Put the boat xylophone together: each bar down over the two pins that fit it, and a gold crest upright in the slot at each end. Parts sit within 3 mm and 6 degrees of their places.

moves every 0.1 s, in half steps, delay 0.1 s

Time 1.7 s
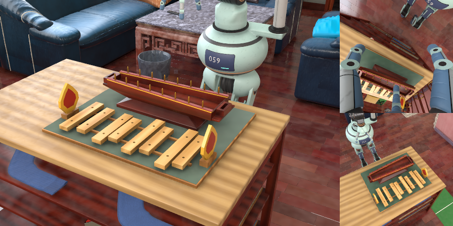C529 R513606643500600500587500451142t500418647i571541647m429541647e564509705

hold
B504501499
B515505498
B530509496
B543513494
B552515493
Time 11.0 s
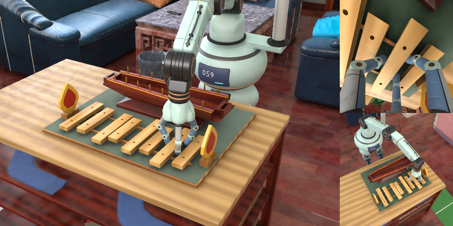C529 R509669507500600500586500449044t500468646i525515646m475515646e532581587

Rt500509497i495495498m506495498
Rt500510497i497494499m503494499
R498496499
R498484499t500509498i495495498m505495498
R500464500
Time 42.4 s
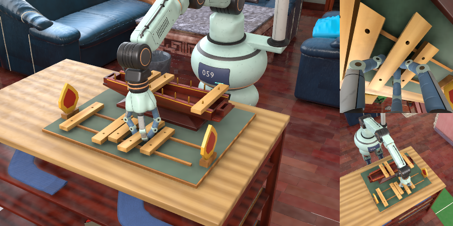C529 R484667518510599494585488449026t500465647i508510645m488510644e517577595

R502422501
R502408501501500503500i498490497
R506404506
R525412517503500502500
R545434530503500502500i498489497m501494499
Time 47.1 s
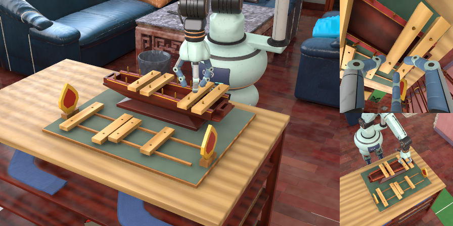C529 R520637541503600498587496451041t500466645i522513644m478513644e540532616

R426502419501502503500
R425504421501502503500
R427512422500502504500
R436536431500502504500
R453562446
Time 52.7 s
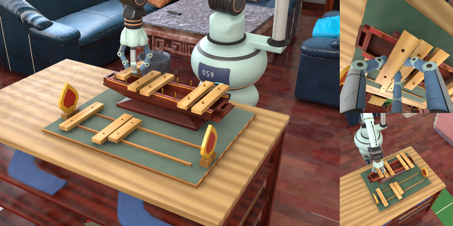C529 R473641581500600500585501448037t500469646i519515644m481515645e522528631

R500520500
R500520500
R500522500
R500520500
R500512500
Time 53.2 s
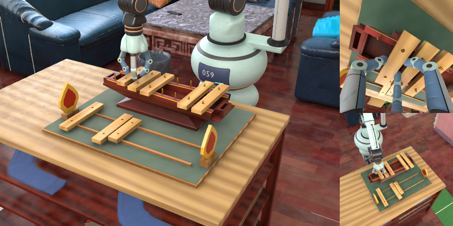C529 R473647581500600500585501448037t500469646i519515644m481515645e520530629

hold
Ri497495498
hold
Rt500507498i498496499m502496499
Rt500502500i499499500m501499500
R497500501t500499500i501501500m499501500
Rt500497500i503502500m497502500
Rt500496500i504501500m496501500
Rt500497500i503501500
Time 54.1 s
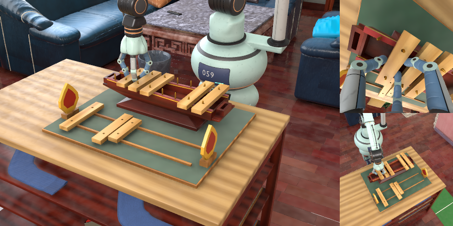C529 R472647581500600500585501448040t500468647i520516644m480516645e520530629

R500498500t500500499i503501500
R500484500
R498470499t500496500i508504501m492504501
R488458489t500483501i519509502m480509502
R474456476t500481501i521509502m479510502
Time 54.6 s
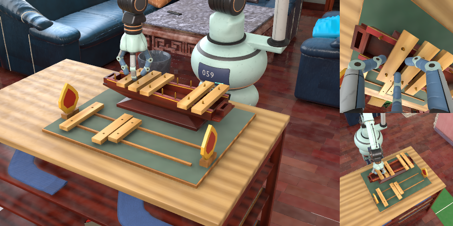C529 R472643581500600500585501448050t500464646i526518645m474518645e521529631

R453472457i517507501m483507501
R435490440
R425500430500498500500
R421502425
R421506425
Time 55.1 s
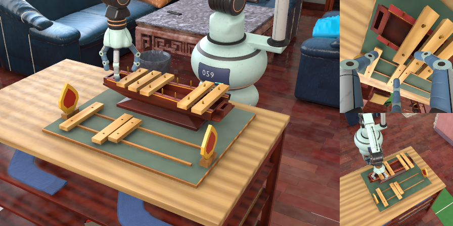C529 R456638566500600501586500448090t500447647i545527646m455527647e511543621

R421514428
R432536438
R448560450
R469580469497498501500
R486584485
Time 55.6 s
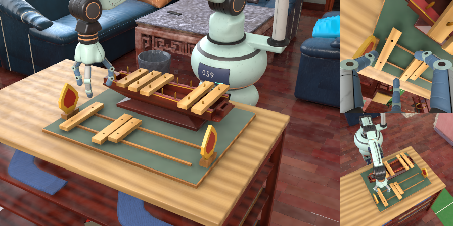C529 R440645551500600501586500448090t500447647i546527646m454527647e500567611

R496566495
R498546499
R500522500
hold
hold
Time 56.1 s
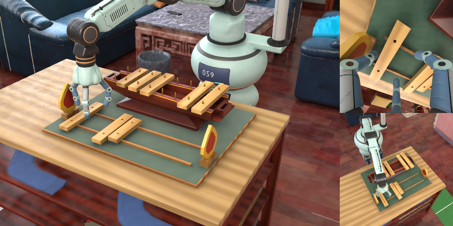C529 R438661549500600500586500449090t500447647i546527646m454527647e497577609

R499514502m499500500
R497528501
R497534501
R500530500
R500518500
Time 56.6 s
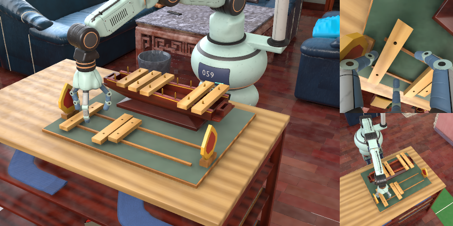C529 R438665549500600500586500449090t500447647i546527646m454527647e496580609

hold
hold
Rt500505500i495496501m505497500
Rt500511500i490493501m510494500
Rt500511500i490494500m510494500
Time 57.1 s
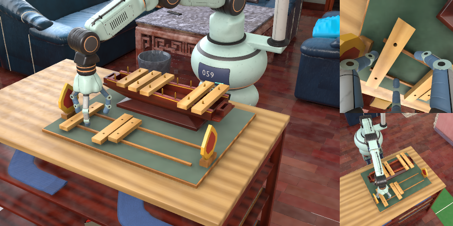C529 R438668549500600500586500449082t500451647i542524647m457524647e496581609

Rt500499500i490494500m510494500
Rt500501499i498499499m502499499
Rt500507499i493496499m507496499
Rt500513498i490495497m509495497
Rt500505500i497498500m504498500
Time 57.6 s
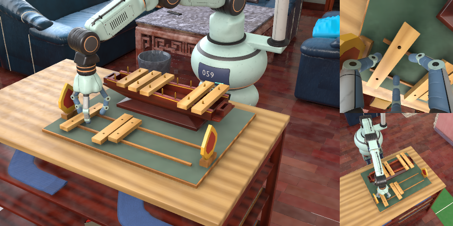C529 R438668549500600500586500449058t500460646i531518646m468518646e496581609

Ri498499500m502499500
Rt500504499i495497499m506497499
Rt500509498i490494497m511494497
R500504500t500502500i502501501m498501501
R500508500t500500501i500500501m499501501
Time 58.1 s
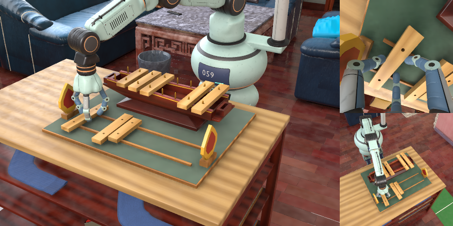C529 R438668549500600500586500449043t500466645i523514644m477514644e496581609

Rt500503500i498498500m501499500
Rt500508498i490494497m510494497
Rt500509498i490494497
Rt500508498
Rt500509498i496495499m504495499
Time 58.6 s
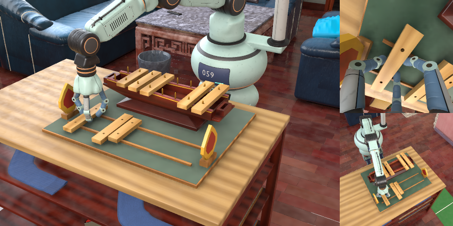C529 R438669549500600500586500449037t500467646i519513644m480514644e496581608

Rt500506499i500496500m500496500
Rt500507498i501496500m499496500
Rt500509498i498494499m502494499
R500498500t500510497i498493498
R500484500t500511497i497492498m503493498
R500466500
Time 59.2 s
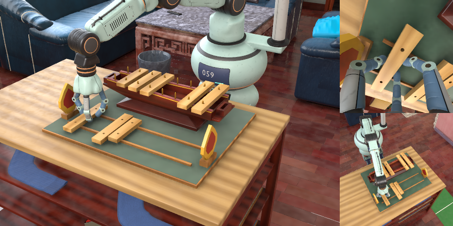C529 R438667549500600500586500449037t500467646i519513645m481513645e496581609

R502440501t500510497m502493498
R502416501
R506402501
R512400502
R537416503500502500500i499493498
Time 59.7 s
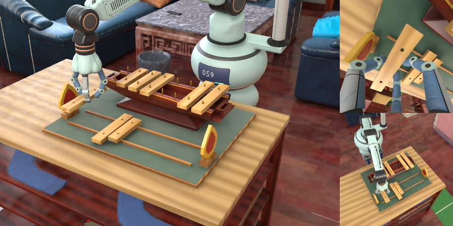C529 R439645549500600500586500449036t500467646i519512645m480513645e499569611

R564440504
R588468506i499492499m501493499
R602488510
R609498511
R610498509
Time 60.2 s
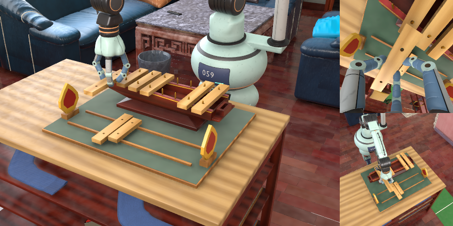C529 R463637551499600499586500448037t500467646i519512645m480512645e514545616

R610500509
R610500509501502498500
R610500509
R610498509
R610498509
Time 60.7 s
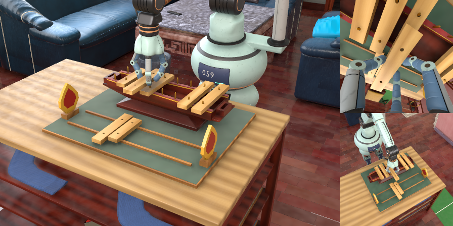C529 R489637554499600500585500447037t500467646i519512645m480512645e526534619

R607500510
R596500509
R578502508
R553510505
R527516501
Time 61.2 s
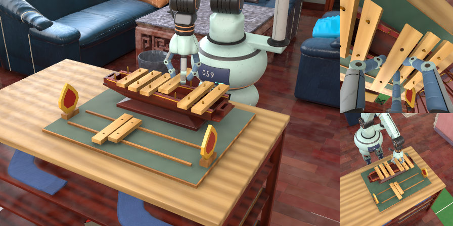C529 R516638556500600500585500447037t500467646i519512645m480512645e539526624

R509512500
hold
hold
hold
R502502501
R504504505
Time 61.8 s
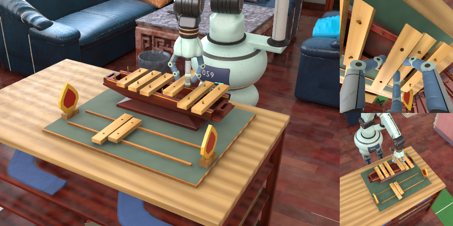C529 R517640557500600500585500447037t500467646i519512645m480512645e539526623

R504504505
R502504504
R502510501
R502516501
R500520500
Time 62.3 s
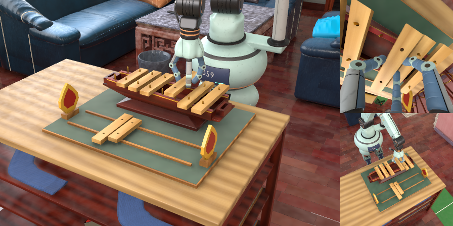C529 R518642557500600500585500447037t500467646i519512645m480512645e539527623

R500520500
R500520500
R500520500
R500512500
hold
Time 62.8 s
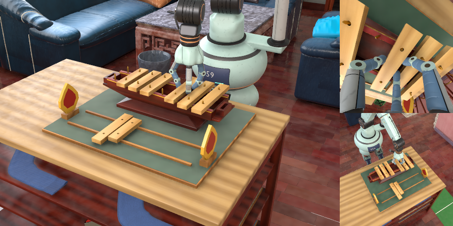C529 R518647557500600500585500447037t500467646i519512645m480512645e538529620

hold
Rt500506498i500496499m500496499
R497498501t500501500i500500501m501500500
Rt500498500i502501500m498501500
Rt500496500i504502500m496502500
hold
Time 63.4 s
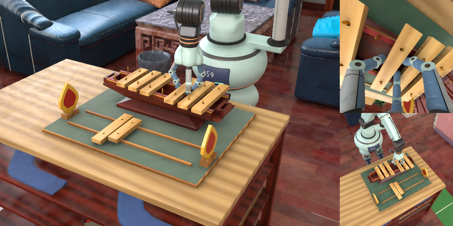C529 R517647558500600500585500447039t500465647i520513646m480513645e538529621

R500498500t500498500
R500486500t500503500
R498472499t500505500i506502501m495502502
R490460494t500505500i505502501
R474456485
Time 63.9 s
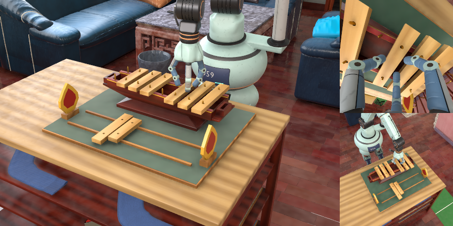C529 R517643557500600500585500447046t500466647i525514646m475515646e539527622

R450470471
R430488458
R416500450500498500500
R412502448
R410500449
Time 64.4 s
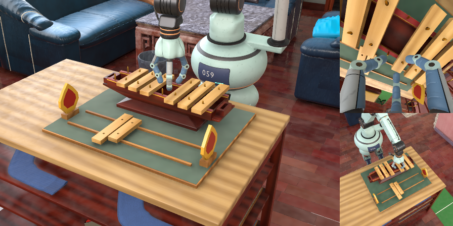C529 R498637546501600500586500448048t500468647i527516646m472516647e530535616

R408500448
R411508447
R414520449499498502500
R430542458
R449566469
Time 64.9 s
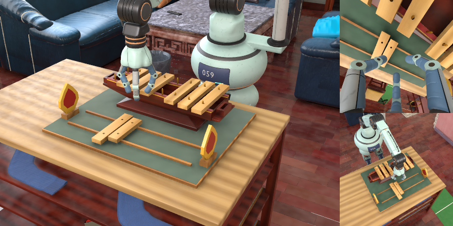C529 R475642533501600501586500449048t500468647i528516646m472516647e517557604

R471580481
R489582491
R498562496
R500540500
R502520501
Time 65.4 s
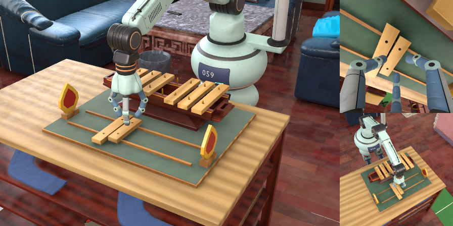C529 R471660530500600500586500449048t500468647i528516646m472516647e514569600

hold
hold
hold
R505500491495500493500
R509504484489500482500
R510508483488500477500
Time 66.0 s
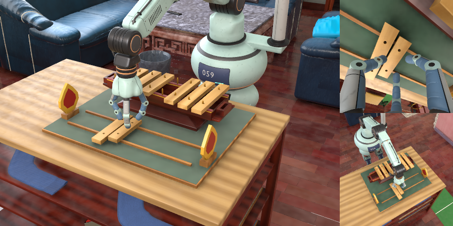C529 R472661529504600497586496449048t500468647i528516646m472516647e512570600

R510510483488500477500
R507514488492500486500
R505520496
R507512495
R513508494
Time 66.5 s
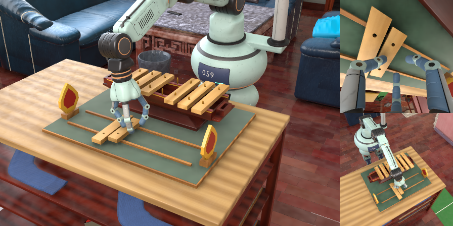C529 R474663526516598490585481450048t500468646i528516646m472516647e510574600

R515508490
R518508489
R520510489t500502500
R520510489t500503500
Rt500504500
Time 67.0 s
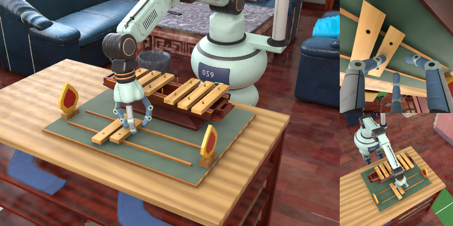C529 R477663524515598491585482450050t500465647i528516646m472516647e512574599

hold
R506506497t500505500
R506502497t500505500
R504494498t500505500
R499484502500500500500t500499500i503502500m497502500
